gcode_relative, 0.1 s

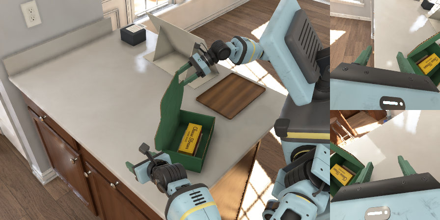R 636 -141 160, 59 64 -50, 74 -68 0, 70. L 551 347 164, 77 -40 -50, -46 -89 0, 70. Base. Camera 159 885 969, 36 -66 -66, -88 -48 0

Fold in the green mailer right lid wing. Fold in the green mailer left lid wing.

T1 G91 G1 X0.5 Y0.0 Z0.0
